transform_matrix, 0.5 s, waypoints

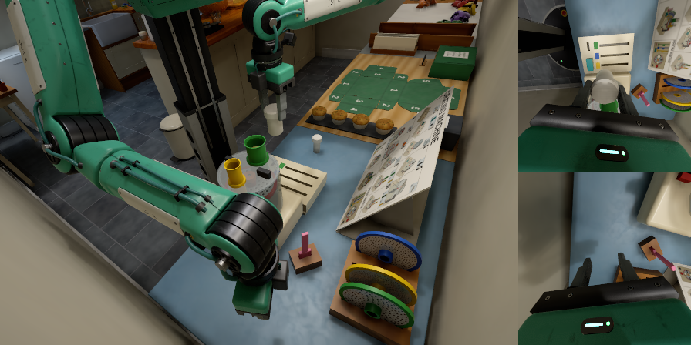R 620 -226 171, 0 0 -100, -70 71 0, 50. L 322 40 303, 0 1 -100, 99 11 0, 48. Base. Camera 778 -278 628, -64 34 -69, 58 81 -13
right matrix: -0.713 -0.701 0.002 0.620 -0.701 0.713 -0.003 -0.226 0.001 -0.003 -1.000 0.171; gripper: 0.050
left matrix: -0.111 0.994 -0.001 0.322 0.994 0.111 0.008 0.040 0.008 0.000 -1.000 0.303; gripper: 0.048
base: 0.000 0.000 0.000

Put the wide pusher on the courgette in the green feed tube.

right matrix: -0.713 -0.701 0.002 0.620 -0.701 0.713 -0.004 -0.226 0.001 -0.004 -1.000 0.171
left matrix: -0.102 0.995 -0.002 0.358 0.995 0.102 0.008 -0.036 0.008 -0.001 -1.000 0.365; gripper: 0.039
